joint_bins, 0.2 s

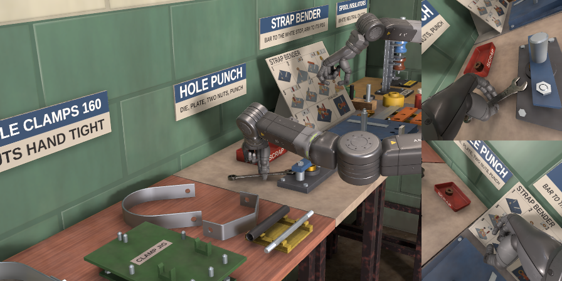R joints 143 59 -113 105 -91 72 -135, 530 -290 193, 0 0 -100, 100 0 0, 13, tips 17 27 106, 17 67 108, 6 44 74, -9 40 66, -21 39 59. L joints 91 19 -69 46 101 -75 -45, 657 97 19, -9 -2 -100, -35 94 1, 12, tips 15 -32 124, 24 -60 125, 6 -60 125, -9 -41 57, -21 -41 52. Torso joints 190. Base. Camera 250 1432 606, 37 -87 -33, -92 -38 -4

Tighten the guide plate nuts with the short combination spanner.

128 128 128 128 128 128 128 33 128 128 128 128 128 128 128 128 128 128 128 128 128 128 128 131 130 129 132 128 125 132 0 128 128 128 128 128 128 128 128 128 127 127 128 128 128 128 128 128 128 128
